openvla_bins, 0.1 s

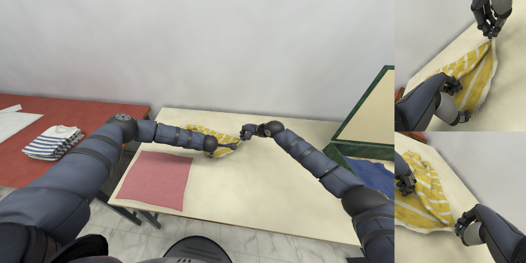R 266 43 749, -3 65 76, -28 -74 61, 0, tips 17 47 121, 22 57 126, 4 54 124, -13 51 122, -28 53 110. L 78 111 737, 0 70 72, -14 71 -69, 53, tips 15 -12 124, 21 -80 125, 4 -81 125, -13 -79 122, -28 -80 109. Base. Head 10 45. Camera 614, 0 -71 -71

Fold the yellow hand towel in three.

128 128 128 128 128 128 0 128 128 128 128 128 128 128 128 128 128 128 128 128 128 128 128 128 128 128 128 128 73 128 123 127 128 131 128 128 130 128 128 129 128 128 129 128 128 128 128 128 128
